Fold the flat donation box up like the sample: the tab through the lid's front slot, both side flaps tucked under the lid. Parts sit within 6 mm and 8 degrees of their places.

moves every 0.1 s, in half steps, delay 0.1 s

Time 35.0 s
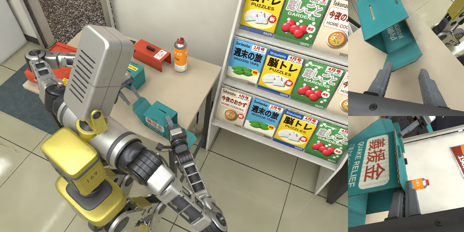C553 R490768446466499594499400498001e529758326 L450771471552577463415541467046e350724489

hold
hold
L497514505497500497500
L495526507495500494500
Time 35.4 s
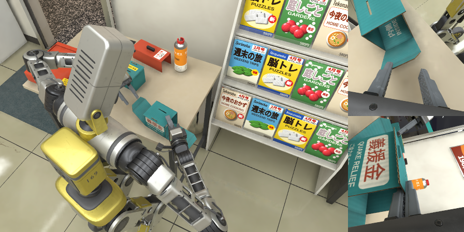C553 R490768446466499594499400498001e529758326 L450772472552577463415541467046e349724489

L500522503
L506510495499500498500
L512506490
L515504487
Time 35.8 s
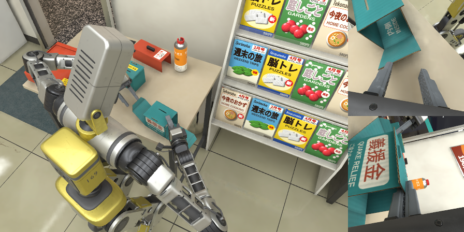C553 R490768446466499594499400498001e529758326 L450776472554575461416543466046e348725488

L519504485
L523502484497500500500
L521500485496500495500
L520498486494500492500e509502505
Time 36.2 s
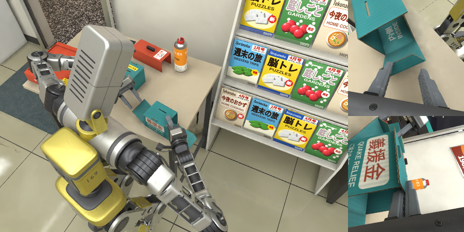C553 R490768446466499594499400498001e529758326 L454776469554574460417543466045e352727490

L523490484494500492500
L526484481494502492500
L529484479495502494500
L529486479
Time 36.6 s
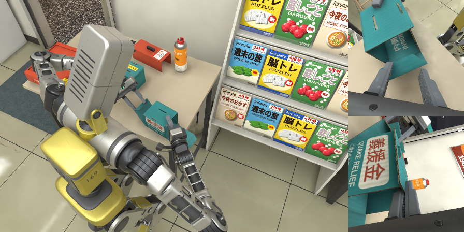C553 R490768446466499594499400498001e529758326 L459773466559569457419547464046e354728491

L531490477499500498500
L529494479499500498500
L522496482499500498500
L512498490
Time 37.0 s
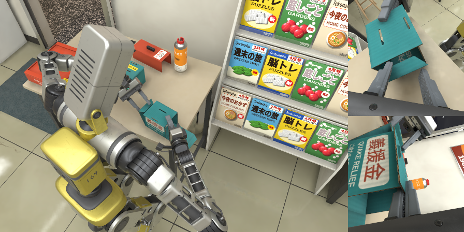C553 R490768446466499594499400498001e529758326 L465771461560567456420548464046e360730494

L508498494
L508496494
L508492494
L509490495
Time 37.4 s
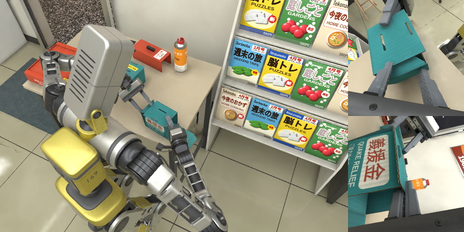C553 R490768446466499594499400498001e529758326 L467770459560567456420548464046e362731495

L512492493
L514494491
L512498493
L512500493
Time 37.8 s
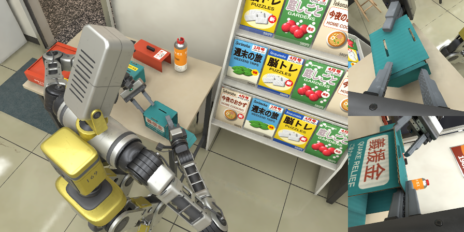C553 R490768446466499594499400498001e529758326 L469769458560567456420547464046e365732496

hold
hold
L503500497
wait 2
L500504500
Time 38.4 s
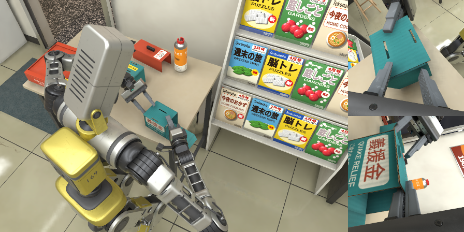C553 R490768446466499594499400498001e530757326 L470769457559567456420547464046e367732496

R498504501500500500513 L498508501
L498508501
R498502501
R498498501502500499500
